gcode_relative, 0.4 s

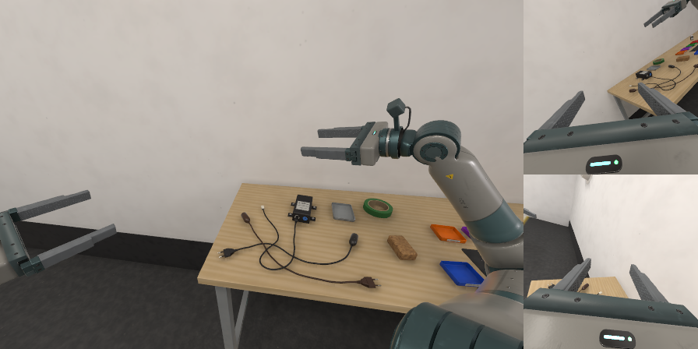R 480 -501 373, 95 22 -20, 27 -93 25, 93. L 665 25 256, 28 -96 -7, -93 -25 -26, 128. Camera 127 -56 553, 71 -53 -46, -60 -80 0

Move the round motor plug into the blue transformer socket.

T1 G91 G1 X54.6 Y-14.5 Z-60.3 A-3.2 B8.1 C-13.7 S72.0
